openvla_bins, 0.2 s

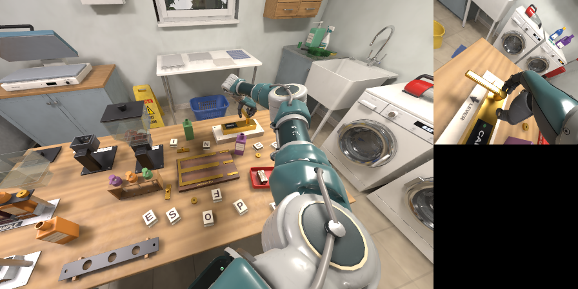R 165 -169 831, 0 68 73, 96 -19 18, 41, tips 15 19 124, 24 74 125, 6 75 125, -10 41 65, -22 39 59. Base. Head -41 47. Camera 634, 0 -68 -73

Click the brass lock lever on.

125 133 132 128 129 129 109 128 128 128 128 128 128 128 128 128 128 128 128 128 128 128 128 128 128 128 128
